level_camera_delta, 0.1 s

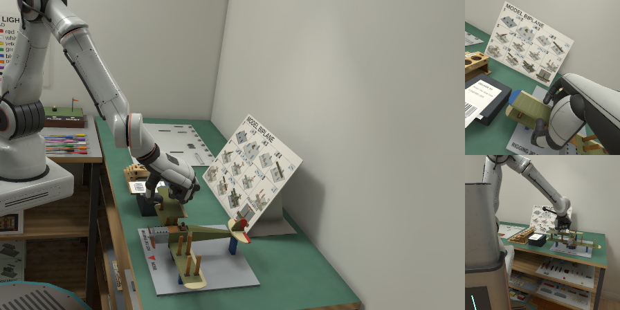R -75 677 1224, -1 99 17, 95 -5 32, 25, tips 24 34 155, 24 99 157, 9 63 93, -14 59 83, -31 58 75. Base. Camera 793, 6 38 92, 99 -16 0

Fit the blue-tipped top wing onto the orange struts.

R500500500500500500484t500503501i500498501m500499503r500499503l501499502 B500500500
